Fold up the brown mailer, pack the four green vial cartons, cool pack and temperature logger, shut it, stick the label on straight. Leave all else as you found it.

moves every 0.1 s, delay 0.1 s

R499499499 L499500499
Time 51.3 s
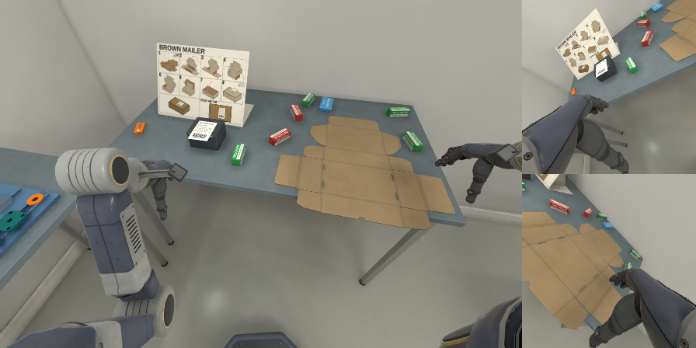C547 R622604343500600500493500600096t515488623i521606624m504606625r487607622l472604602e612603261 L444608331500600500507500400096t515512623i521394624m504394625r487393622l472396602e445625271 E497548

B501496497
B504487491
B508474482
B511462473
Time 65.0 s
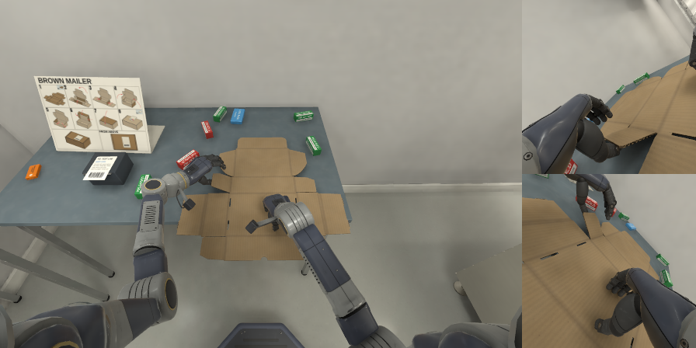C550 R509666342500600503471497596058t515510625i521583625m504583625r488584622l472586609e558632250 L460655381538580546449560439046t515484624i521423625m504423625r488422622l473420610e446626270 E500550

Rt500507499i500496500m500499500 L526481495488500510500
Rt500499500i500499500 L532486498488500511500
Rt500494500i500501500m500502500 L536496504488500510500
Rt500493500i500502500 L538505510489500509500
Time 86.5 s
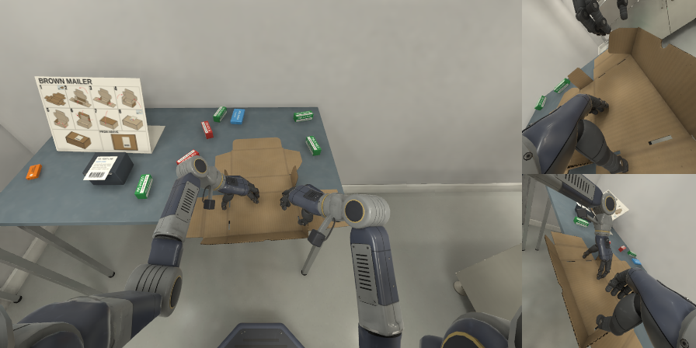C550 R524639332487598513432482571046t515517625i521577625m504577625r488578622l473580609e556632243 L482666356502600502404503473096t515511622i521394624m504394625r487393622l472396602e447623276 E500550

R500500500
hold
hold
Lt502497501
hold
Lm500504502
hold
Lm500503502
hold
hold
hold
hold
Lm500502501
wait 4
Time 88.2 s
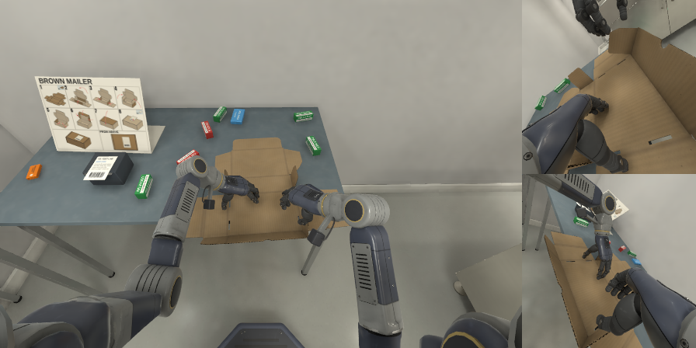C550 R524639332487598513432482571046t515517625i521577625m504577625r488578622l473580609e556632243 L482666356502600502404503473096t515510623i521394624m504394625r487393622l472396602e447623276 E500550

hold
hold
Lt503497501
hold
Lm500501501
hold
Lt502498501
hold
Lt502498500
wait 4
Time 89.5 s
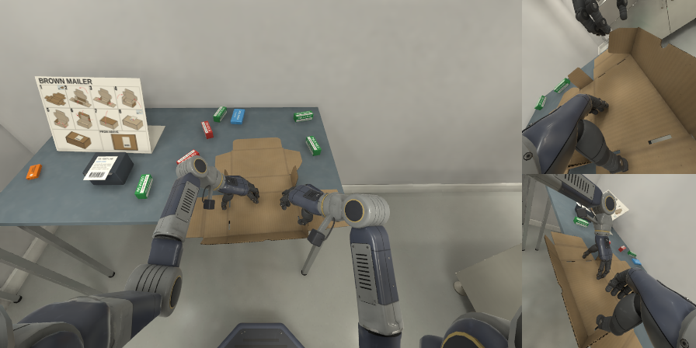C550 R524639332487598513432482571046t515517625i521577625m504577625r488578622l473580609e556632243 L482666356502600502404502473096t515510623i521394624m504394625r487393622l472396602e447623276 E500550

hold
Lt503498501
hold
hold
Lm499501501
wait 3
Lm500500501
hold
R508498495502498502500t500494500i500506500m500506500r500506500l500506500 L500506496
R525494484505494506500 L500496496
R539491476507491510500r500505500 L507490494
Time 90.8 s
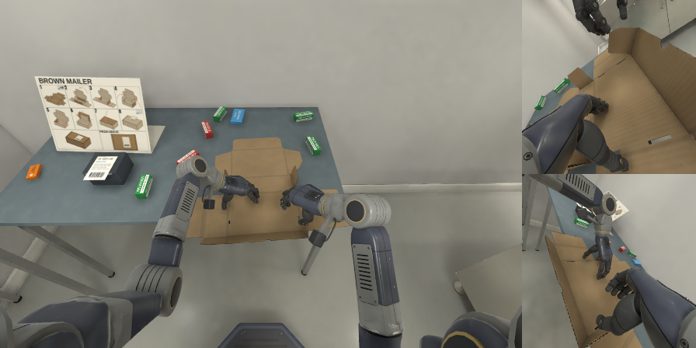C550 R525639331486598514432480570048t515515625i521579625m504579625r488579622l473582609e556632241 L482666356502600502404502473096t516509623i521394624m504393625r487393622l472396602e447623276 E500550

R544490473507490512500 L521490490t499502500
R544495480507489512500t500499500 L531496486t498503500m500500499
R544504497507489511500 L534499485t498503500
R544511513507489511500 L527504489500501500500
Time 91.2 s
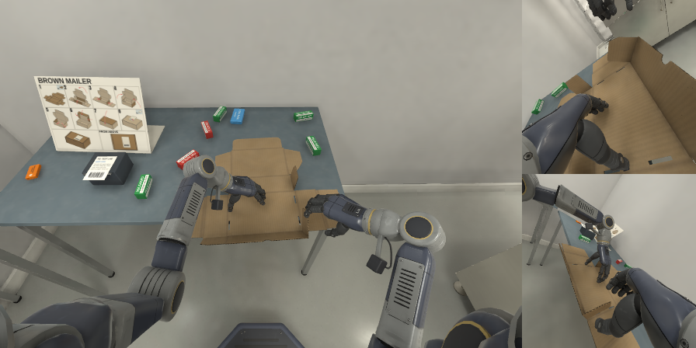C550 R544636322465591521427459555058t515511625i521583625m504583625r488584622l473586609e553632240 L491663351500600500404500473096t516511623i521394624m504394626r487393622l472396602e450625273 E500550

R542516522507490512500e531498536 L513513495t499501500
R540517525507490512500 L503516498
R539518524507490511500 L499508499500500500500
R535518523507491510500
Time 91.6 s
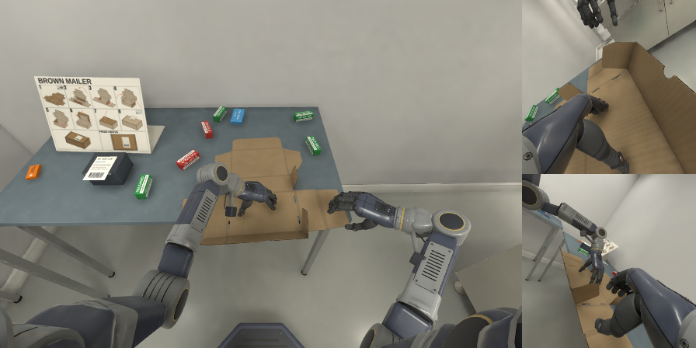C550 R560641330448582523428443540058t515510625i521583625m504583625r488584622l473586609e563631252 L497666350501600501404502474096t515513623i521394624m505395624r487393622l472396602e451625272 E500550

R529518520506492509500 Lm500499501
R524519517505493507500
R517522512504494506500 Lm499498502
R508529507503496505500
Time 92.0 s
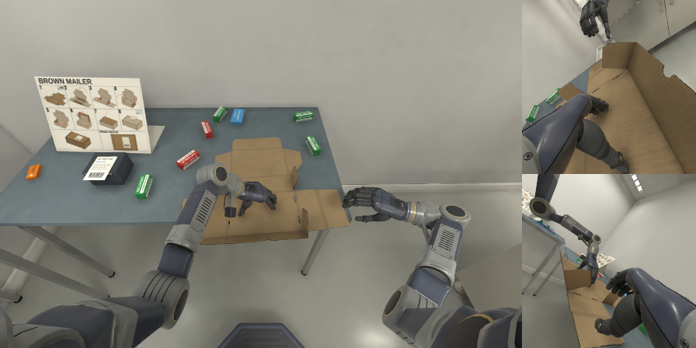C550 R573650341433570523434429523058t515510625i521583625m504583625r488584622l473586609e581622271 L497667350502600501404502474096t515513623i521394624m505395624r487393622l472396602e451625272 E500550

R501534503502497503500
R489532500501498501500 L499507498t500499500
R475526499
R475509499 Lt501499500
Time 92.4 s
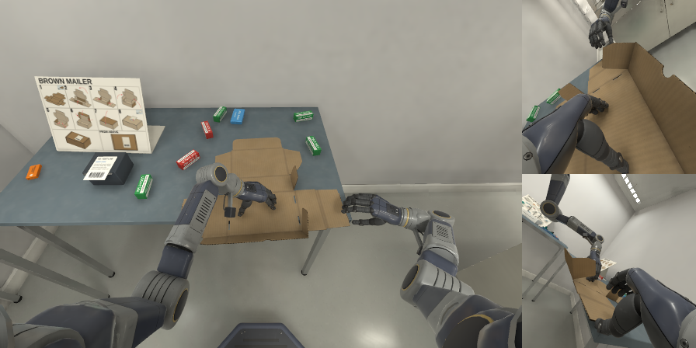C550 R571663342428566522437425518059t515510624i521583625m504583625r488584622l473586609e583618276 L496666350502600502404503474096t515513623i521394624m505395626r487393622l472396602e451625272 E500550

R486486499500501500500 Lm499497500
R493470500499502498500 Lm498497500
R490463499497502494500 Lt502499501m498497500
R483460499497502492500
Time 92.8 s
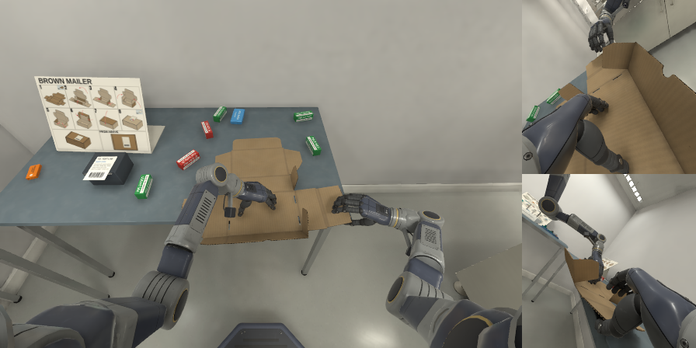C550 R565656342431569522435427521059t515510624i521583625m504583625r488584622l473586609e575625269 L497666350502600502404503474096t515513622i521394624m504395625r487393622l472396602e451625272 E500550

R476459500497503491500 Lt501499500m498496500
R470462500496503490500 Lt500499500
R465466500496503489500t501502500
R461471499496502489500
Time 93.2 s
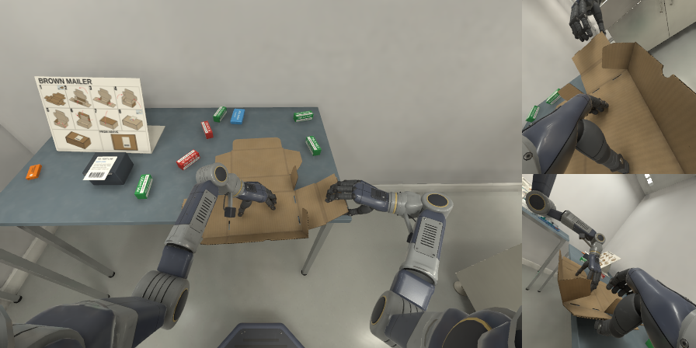C550 R555640341443580520425440527060t515509624i521583625m504583625r488584622l473586609e568628262 L497666350502600501404503474096t515513623i521394624m504394625r487393622l472396602e451625272 E500550

R459477499496502490500
R458483499496502491500 Lm499496501
R458488498496503491500t501503500
Rt500503500 Lt500498500
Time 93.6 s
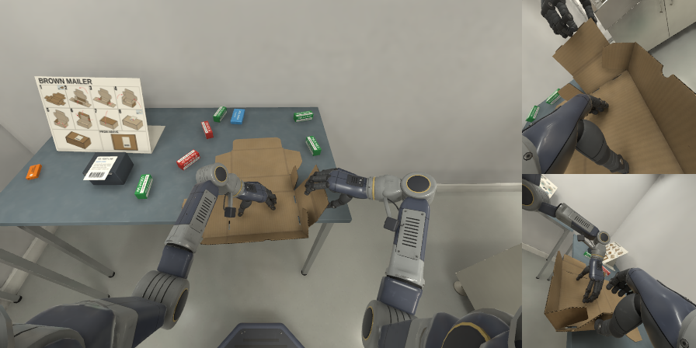C550 R538631341458589517417454533059t515509624i521583625m504583625r488584622l473586609e564630260 L497666350502600502404503474096t515512623i521394624m504394625r487393622l472396602e451625272 E500550

R515502500502499504500
R545509502504497511500 Lt500498500m498496500
R556513502505497513500 Lt501497501
R555514505504498510500e521493512 Lt501496501
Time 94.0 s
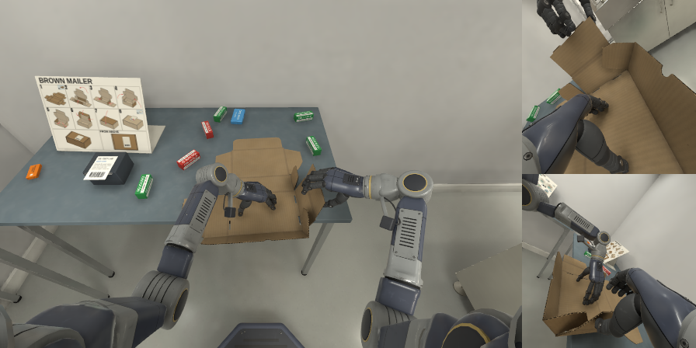C550 R546632341451585519420448531058t515511624i521583625m504583625r488584622l473586609e567629262 L497666350503600502404503474096t515511622i521394624m504393626r487393622l472396602e451625273 E500550

R554512510 Lt501495502
R543508511t500499500 Lm499498500
R521504506 Lt501496501
R505501502 Lt501497500m499499500
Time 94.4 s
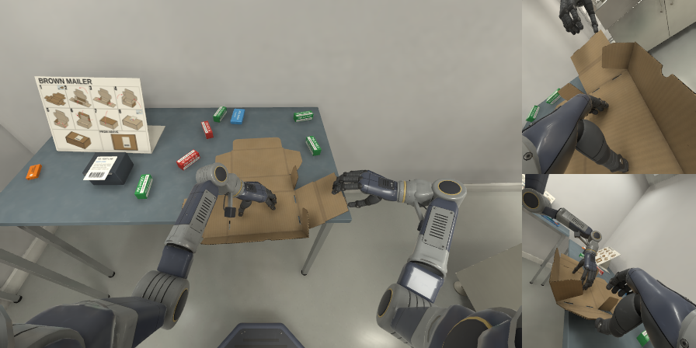C550 R565637345445581520424442528057t515511624i521583625m504583625r488584622l473586609e575625269 L496666350502600501404502474096t515510623i521394624m504392625r487393622l472396602e451625272 E500550

hold
R499499500501500500500
Lm499500501
Lm499501501
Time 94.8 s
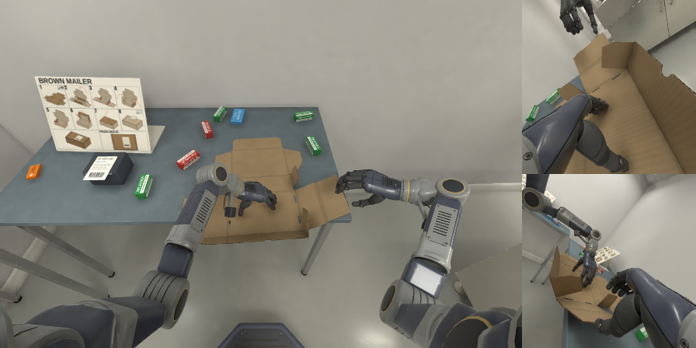C550 R566637345445581520424442528058t515510624i521583625m504583625r488584622l473586609e575625269 L497666350502600501404502474096t516510623i521394624m504391625r487393622l472396602e451625273 E500550

R500500499 Lt500497501
Lm499501501
Lm499501501
Lm500501501
Lm500502501
Lt500498500
hold
Lt500497500
Lt500497501
Lm500503501
hold
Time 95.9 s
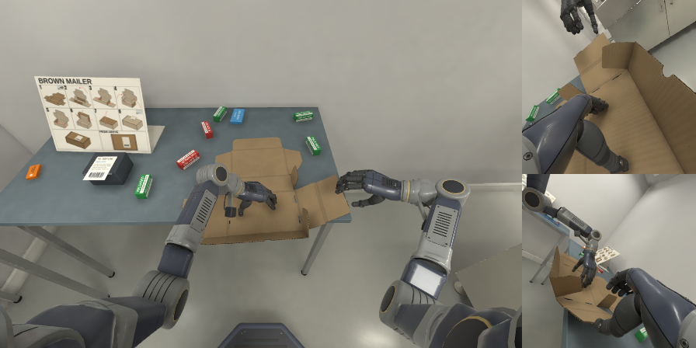C550 R565637345445581520424442528058t515510624i521583625m504583625r488584622l473586609e575625268 L497666350502600501404502473096t516510623i521394624m504393625r487393622l472396602e451625272 E500550

hold
Lm500503502
hold
Lt499497500
Lt499498500
hold
Lm500504501
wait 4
